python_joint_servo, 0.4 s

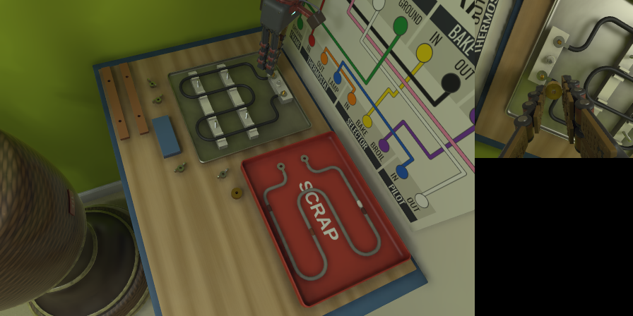R joints -14 41 21 60 0 58 -110, 750 182 101, -1 -1 -100, -83 -56 1, 22. Torso joints 261. Camera 473 -305 651, 19 41 -89, 95 -30 7
arm.servo_j([-0.248, 0.723, 0.360, 1.047, -0.005, 1.016, -1.915])
arm.gripper.move(0.022)
torso.move(0.261)

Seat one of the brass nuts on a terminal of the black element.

arm.servo_j([-0.261, 0.772, 0.349, 1.003, -0.007, 1.007, -1.945])
arm.gripper.move(0.013)
